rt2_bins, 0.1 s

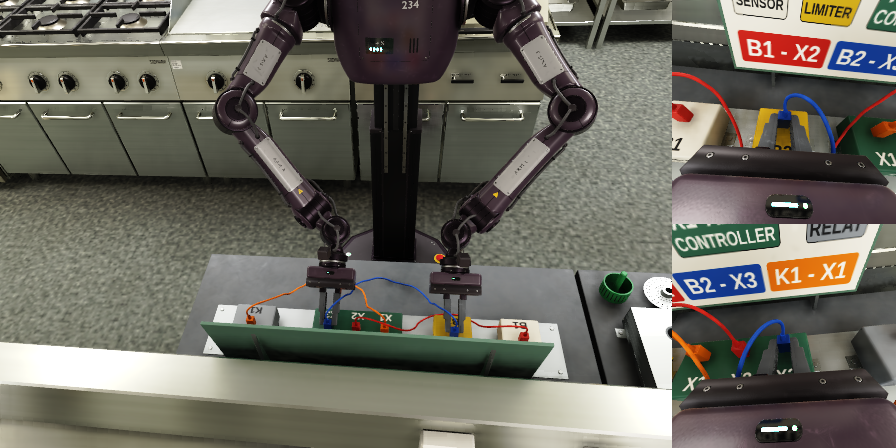R 613 -128 79, 85 -1 -52, -1 -100 0, 17. L 612 157 80, 84 0 -54, 1 -100 0, 17. Base. Camera 1214 38 1074, -67 -14 -73, -12 99 -8

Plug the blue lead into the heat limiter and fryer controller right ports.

0 128 128 125 128 128 128 255 128 128 125 128 128 128 255 128 128 128
